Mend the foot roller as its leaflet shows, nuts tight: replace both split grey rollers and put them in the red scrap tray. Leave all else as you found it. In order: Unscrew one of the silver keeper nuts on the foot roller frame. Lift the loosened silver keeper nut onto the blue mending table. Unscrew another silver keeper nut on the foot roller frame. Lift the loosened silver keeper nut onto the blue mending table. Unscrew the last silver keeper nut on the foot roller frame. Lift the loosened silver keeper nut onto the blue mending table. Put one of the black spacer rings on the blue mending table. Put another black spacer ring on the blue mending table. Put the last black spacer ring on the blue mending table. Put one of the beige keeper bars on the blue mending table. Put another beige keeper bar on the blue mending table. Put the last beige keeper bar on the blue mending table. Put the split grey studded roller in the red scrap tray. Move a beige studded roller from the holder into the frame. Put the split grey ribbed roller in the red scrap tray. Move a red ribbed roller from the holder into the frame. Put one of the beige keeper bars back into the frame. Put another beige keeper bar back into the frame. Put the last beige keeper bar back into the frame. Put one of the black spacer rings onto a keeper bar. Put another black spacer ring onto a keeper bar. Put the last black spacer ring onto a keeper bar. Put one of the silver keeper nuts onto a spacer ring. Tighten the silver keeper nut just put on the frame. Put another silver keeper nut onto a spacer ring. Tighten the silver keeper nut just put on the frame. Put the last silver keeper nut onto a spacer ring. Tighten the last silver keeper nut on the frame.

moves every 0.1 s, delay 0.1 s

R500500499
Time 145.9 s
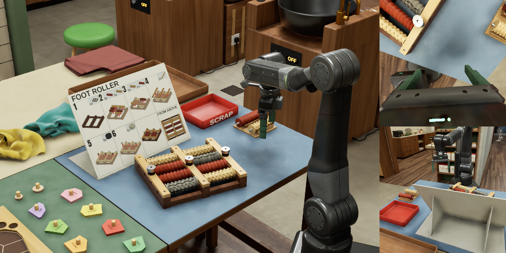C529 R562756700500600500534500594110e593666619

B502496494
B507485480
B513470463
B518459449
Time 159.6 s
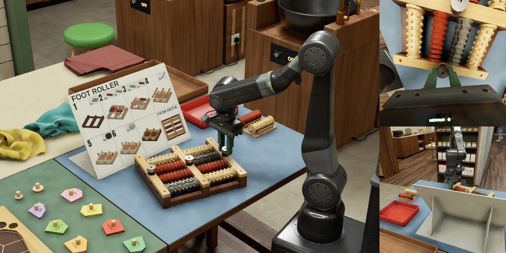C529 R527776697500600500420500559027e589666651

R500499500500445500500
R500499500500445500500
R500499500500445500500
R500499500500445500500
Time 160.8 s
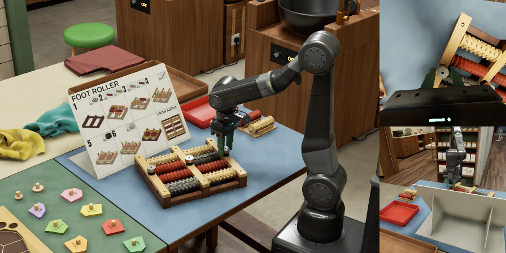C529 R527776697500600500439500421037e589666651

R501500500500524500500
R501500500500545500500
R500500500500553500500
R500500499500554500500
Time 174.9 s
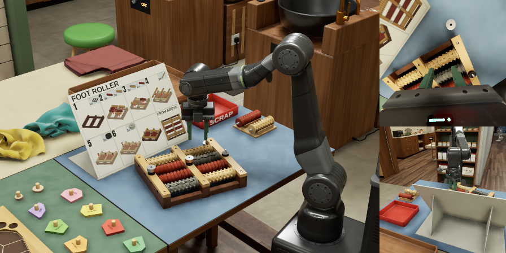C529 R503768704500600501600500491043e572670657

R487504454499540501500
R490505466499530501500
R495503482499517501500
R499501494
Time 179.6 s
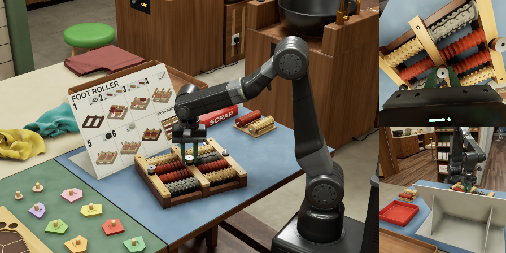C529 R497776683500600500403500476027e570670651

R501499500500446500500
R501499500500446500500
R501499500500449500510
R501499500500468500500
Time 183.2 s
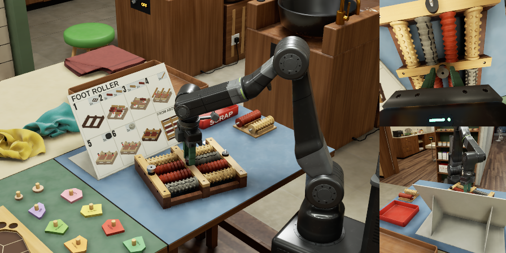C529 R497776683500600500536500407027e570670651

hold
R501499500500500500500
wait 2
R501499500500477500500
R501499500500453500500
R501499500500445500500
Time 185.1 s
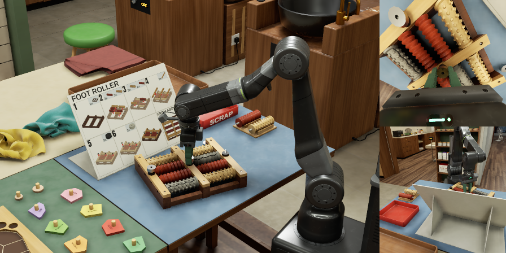C529 R497776683500600500489500599027e570670651

R501499500500445500500
R501499500500445500500
R501499500500445500500
R501499500500445500500
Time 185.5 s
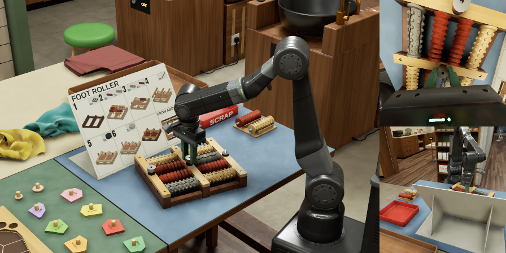C529 R497776683500600500418500558027e570670651

R501499500500445500500
R501499500500445500500
R501499500500445500500
R501499500500445500500
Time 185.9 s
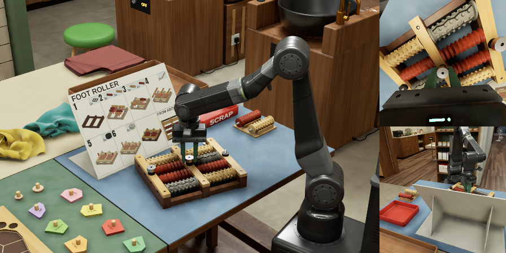C529 R497776683500600500401500487027e570670651

R501499500500445500500
R501499500500445500500
R501499500500449500510
R501499500500469500500
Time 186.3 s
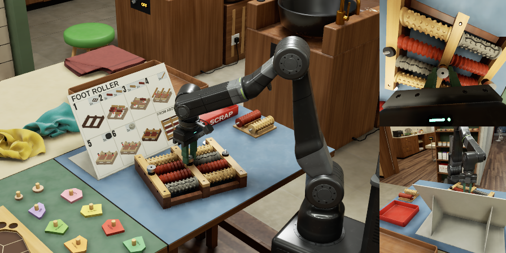C529 R497776683500600500451500413027e570670651

R501499500500489500500
hold
R501500500500504500500
R501500500500524500500
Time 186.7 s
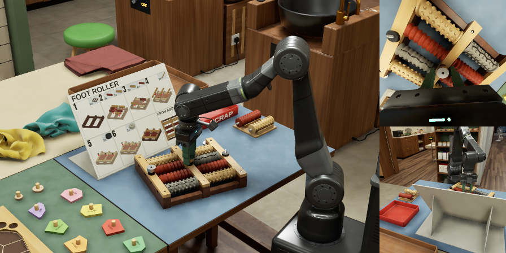C529 R497776683500600500457500410037e570670651

R501500500500545500500
R501499500500554500500
R501499500500555500500
R500499500500555500500
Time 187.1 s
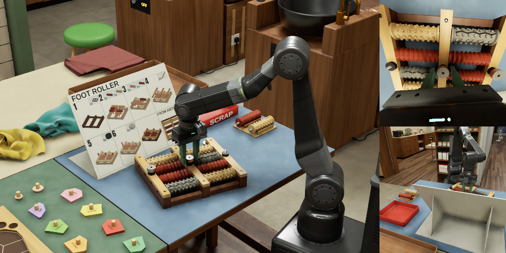C529 R497776683500600500407500464037e570670651

R500500500500555500500
R501500500500555500500
R501500500500555500500
R501499500500555500500
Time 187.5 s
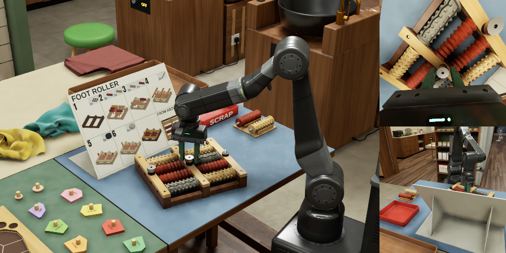C529 R497776683500600500411500546037e570670651

R501499499500555500500
R501499499500555500500
R501500500500554500500
R501500500500554500500
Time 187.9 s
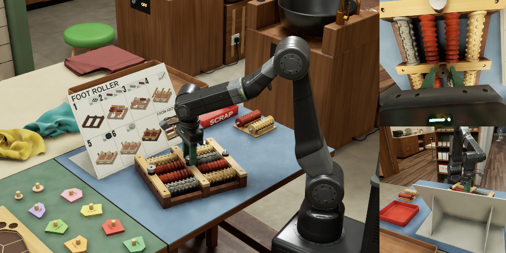C529 R497776683500600500475500597037e570670651

R501499500500555500500
R500499500499555500500
R500499500499555500500
R501500500500555500500
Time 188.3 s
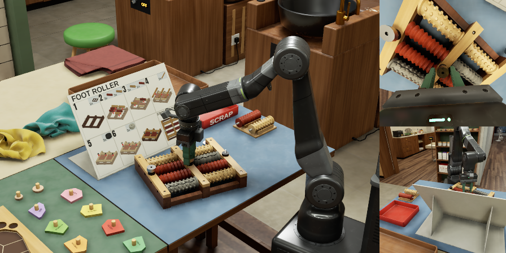C529 R497776683500600500556500583037e570670651

R501500500500555500500
R501499500500555500500
R501499500500555500500
R501500500500555500500
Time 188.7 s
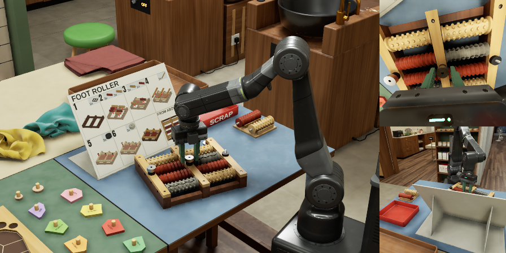C529 R497776683500600500599500513037e570670651

R501500500500555500500
R501499500500555500500
R501499500500555500500
R500500500500555500500
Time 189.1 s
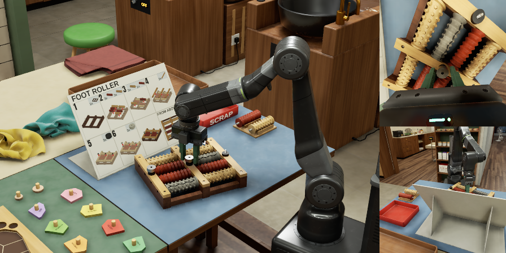C529 R497776683500600500575500434037e570670651

R500500500500551500480
R501499500500531500500
R501499500500510501500
hold
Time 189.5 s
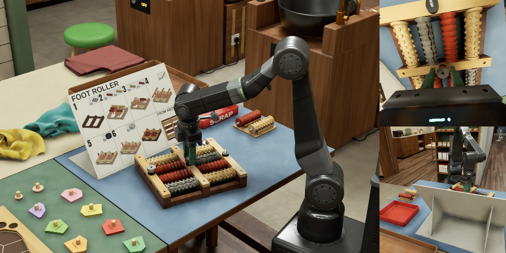C529 R497776683500600500536500407037e570670651

R501500500500500500500
hold
hold
hold
R501499500500477500500
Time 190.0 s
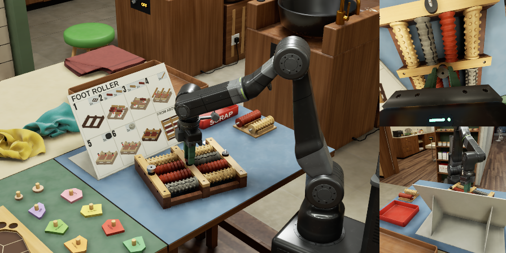C529 R497776683499600500535500406027e570670651

R501499500501453500500
R501499500501446500500
R501499500501445500500
R501499500501445500500
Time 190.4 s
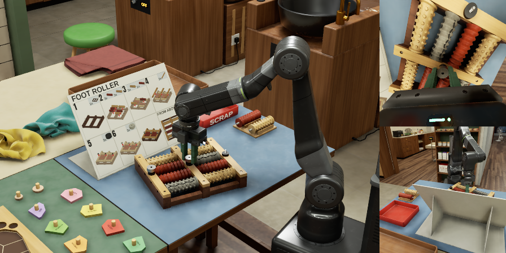C529 R497776683500600500591500458027e570670651

R501499500500445500500
R501499500500445500500
R501499500500445500500
R501499500500445501500
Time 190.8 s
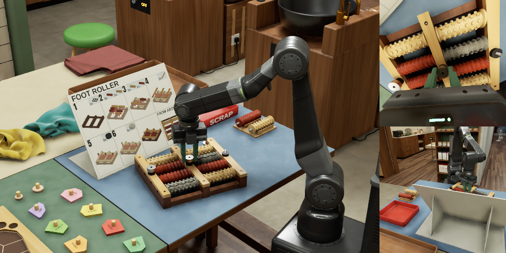C529 R497776683500600500595500530027e570670651

R501499500500445501500
R501499500500445501500
R501499500500445501500
R501499500500445501500
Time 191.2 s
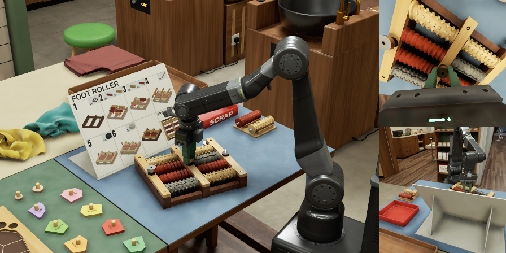C529 R497776683500600500541500591027e570670651

R501499500500445501500
R501499500500445500500
R501499500500445500500
R501499500500445501500
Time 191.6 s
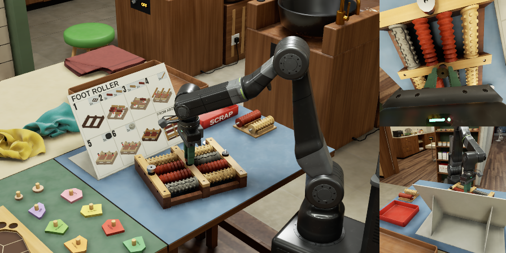C529 R497776683500600500449500586027e570670651

R501499500500445500500
R501499500500445500500
R501499500500445500500
R501499500500445500500
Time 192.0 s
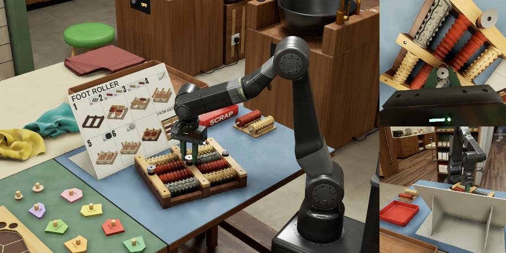C529 R497776683500600500402500519027e570670651

R501499500500445501500
R501499500500445501500
R501499500500445500500
R501499500500445500500
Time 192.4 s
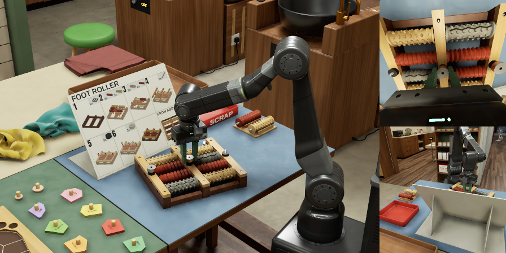C529 R497776683500600500421500439027e570670651

R501499500500449500510
R501499500500468500500
hold
hold
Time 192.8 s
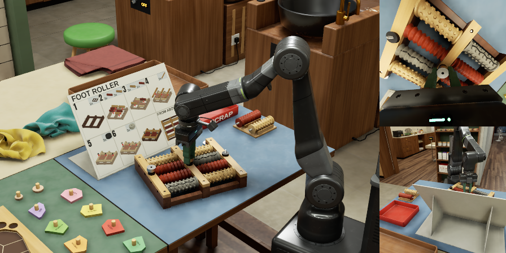C529 R497776683500600500459500409028e570670651

R501499500500500500500
hold
R501500500500504500500
R501500500500524500500
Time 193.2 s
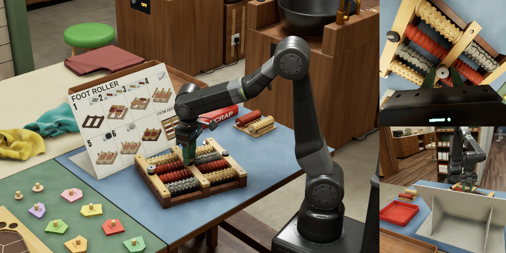C529 R497776683500600500457500410037e570670651

R501500500500546500500
R500499500500555500500
R500499500500557500500
R501500500500557500500
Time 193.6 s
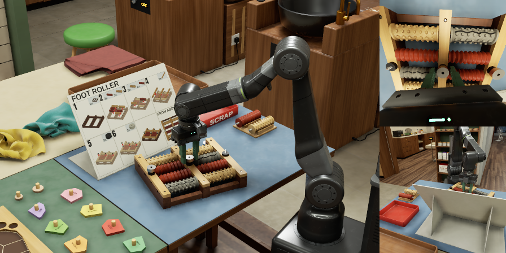C529 R497775683500600500406500466037e570670651

R501500500500556500500
R501499500500556500500
R501499500500557500500
R501500500500557500500
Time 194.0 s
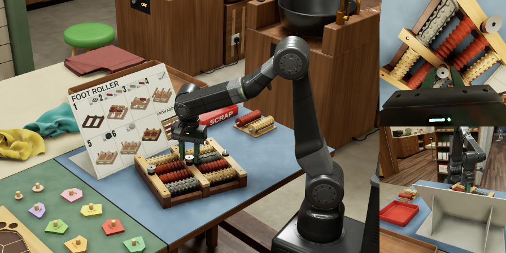C529 R497776683500600500413500550037e570670651

R501500500500557500500
R501499499500557500500
R501499499500557500500
R501500500500556500500
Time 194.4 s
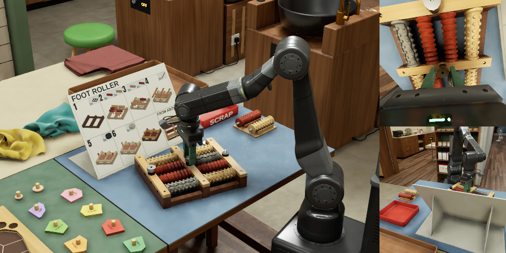C529 R497776683500600500483500599037e570670651

R500500500500556500500
R500499500500557500500
R501499500500557500500
R501499500500557500500
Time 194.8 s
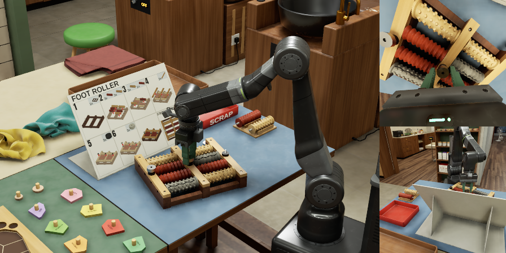C529 R497776683500600500564500576037e570670651

R501500500500553500480
R501500500500532501500
R501499500500511501500
R501499500
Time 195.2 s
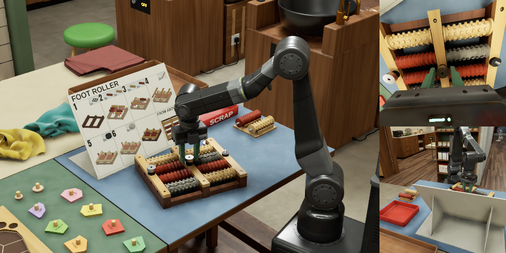C529 R497776683500600500593500536037e570670651

hold
hold
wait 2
R501500500500478500500
R501500500500456500500
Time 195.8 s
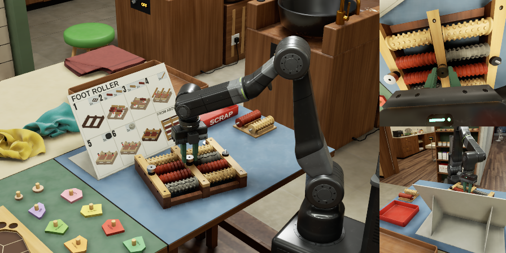C529 R497776683499600500592500540027e570670651

R501500500500449500500
R501500500500448500500
R501500500500448500500
R501500500500449500500
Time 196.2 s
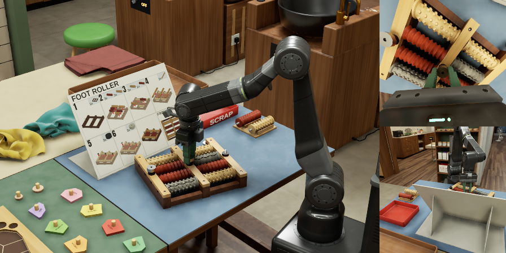C529 R497775683499600500528500596027e570670651

R500500500500449500500
R500500500500448500500
R500500500500448500500
R500500500501449500500
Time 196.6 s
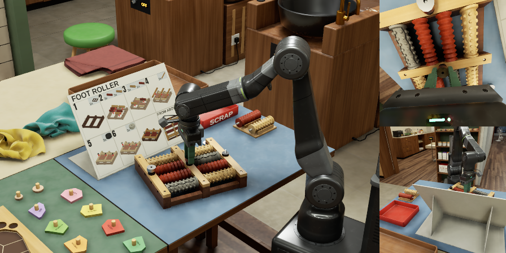C529 R497775683500600500451500587027e570670651

R501500500500449500500
R501500499500448500500
R501500499500448501500
R501499499500449500500
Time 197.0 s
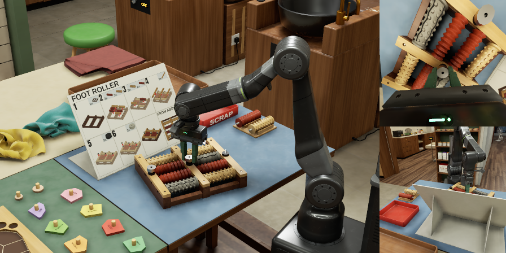C529 R497775683500600500404500527027e570670651

R501498499500449500500
R501497499500452501500
R501497499500470501500
R501498500500490500500
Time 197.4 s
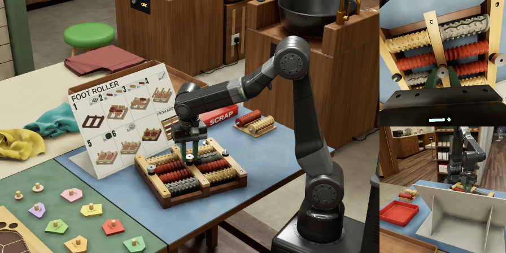C529 R497775683500600500407500463027e571670651

hold
hold
R501491500
R501483496500503500500
